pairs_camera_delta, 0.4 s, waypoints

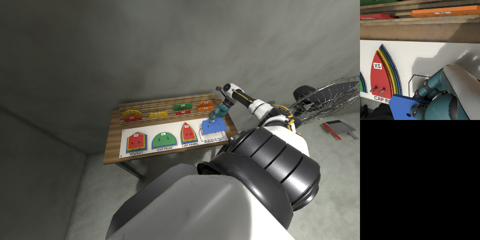R 193 10 765, -58 79 -20, -10 18 98, 0, tips 17 40 123, 22 54 126, 5 52 125, -12 50 121, -27 49 108. Base. Head -37 55. Camera 727, 0 -57 -82

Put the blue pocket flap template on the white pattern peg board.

position x=-1 y=+16 z=+15 rotation rx=-2.0 ry=+0.0 rz=-0.4 thumb thumb_x=+2 thumb_y=+38 thumb_z=-23 index index_x=-3 index_y=-26 index_z=-14 middle middle_x=+0 middle_y=-10 middle_z=-6 ring ring_x=+1 ring_y=-3 ring_z=-2 little little_x=+0 little_y=+1 little_z=+1 | base forward=+0 left=+0 turn_left=+0.1 | head pan=+0.4 tilt=-0.2
